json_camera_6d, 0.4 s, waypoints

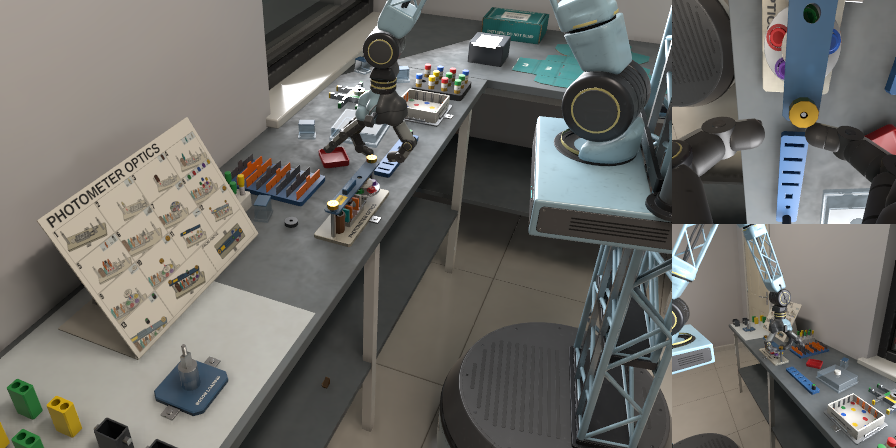R 108 -160 1608, 1 82 57, -91 -23 35, 35, tips 0 -29 158, 30 125 157, 0 29 160, -30 124 157. Base. Camera 888, -1 -82 -58
{"arm": {"position": [0.108, -0.160, 1.608], "rotation": [-0.422, 0.519, -0.743, -0.907, -0.235, 0.351], "gripper": 0.035, "thumb": [0.000, -0.029, 0.158], "index": [0.030, 0.125, 0.157], "middle": [0.000, 0.029, 0.160], "ring": [-0.030, 0.124, 0.157]}, "base": [0.000, 0.000, 0.000]}

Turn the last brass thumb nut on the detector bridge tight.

{"arm": {"position": [0.071, -0.153, 1.601], "rotation": [-0.423, 0.524, -0.739, -0.906, -0.246, 0.344], "gripper": 0.033, "thumb": [0.000, -0.029, 0.157], "index": [0.030, 0.124, 0.157], "middle": [0.000, 0.026, 0.160], "ring": [-0.030, 0.124, 0.157]}, "base": [0.000, 0.000, -0.001]}
